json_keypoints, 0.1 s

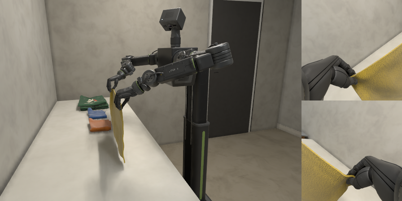R 466 -76 1114, 27 25 -93, 94 14 31, 0, tips 12 34 104, 19 43 106, 3 41 106, -11 38 102, -23 40 92. L 465 328 1115, 24 -30 -92, -95 14 -29, 0, tips 11 -32 105, 18 -43 106, 4 -42 106, -10 -38 102, -23 -40 92. Base. Camera 589 1270 1372, -27 -93 -24, -96 28 -2
{"right": {"points": [433.6, -106.1, 1225.7, 456.2, -77.6, 1110.9, 475.0, -74.9, 1117.1], "thumb": [11.6, 33.7, 104.3], "index": [18.5, 43.5, 105.9], "middle": [2.9, 41.1, 106.4], "ring": [-10.7, 37.9, 102.1], "little": [-22.9, 39.8, 91.5]}, "left": {"points": [436.6, 363.9, 1225.7, 455.7, 329.2, 1112.0, 474.6, 326.5, 1117.8], "thumb": [11.4, -32.0, 105.1], "index": [18.1, -43.1, 105.6], "middle": [3.9, -42.3, 106.2], "ring": [-10.3, -38.0, 102.1], "little": [-23.4, -40.0, 92.2]}, "base": [0.0, 0.0, 0.000]}

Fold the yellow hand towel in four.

{"right": {"points": [436.9, -107.9, 1196.2, 459.5, -79.4, 1081.4, 478.3, -76.7, 1087.5], "thumb": [19.5, 73.1, 77.6], "index": [14.9, 18.8, 92.0], "middle": [4.9, 27.3, 97.5], "ring": [-10.6, 38.8, 102.5], "little": [-22.6, 40.0, 91.2]}, "left": {"points": [437.8, 366.4, 1195.1, 458.4, 331.4, 1081.7, 477.2, 328.5, 1087.8], "thumb": [18.7, -74.2, 77.6], "index": [15.2, -20.4, 92.8], "middle": [4.3, -28.0, 97.6], "ring": [-10.3, -38.6, 102.1], "little": [-23.5, -39.9, 92.2]}}
